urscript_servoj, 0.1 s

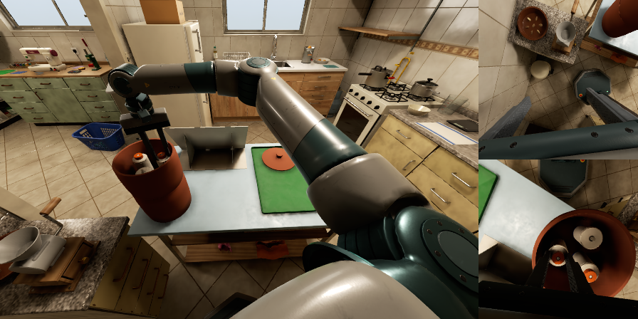R joints 101 14 -95 80 -79 90 -109, 662 -20 292, 0 0 -100, 10 100 0, 36. L joints 13 122 9 114 128 -96 25, 366 484 500, 0 0 -100, 0 -100 0, 128. Torso joints 818. Base. Head -31 43. Camera 126 -40 689, 63 -38 -68, -51 -86 0
servoj([1.7565, 0.2488, -1.6573, 1.3909, -1.3874, 1.5622, -1.9089]) # right
rq_move(183) # right
servoj([0.2277, 2.1285, 0.1521, 1.9976, 2.2347, -1.6727, 0.4420]) # left
rq_move(0) # left
set_torso([0.818])
set_base([0.000, 0.000, 0.0000])
set_head([-0.5375, 0.7517])

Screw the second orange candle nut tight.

servoj([1.7569, 0.2485, -1.6576, 1.3911, -1.3864, 1.5632, -1.9086]) # right
rq_move(255) # right
set_base([0.000, 0.000, -0.0001])
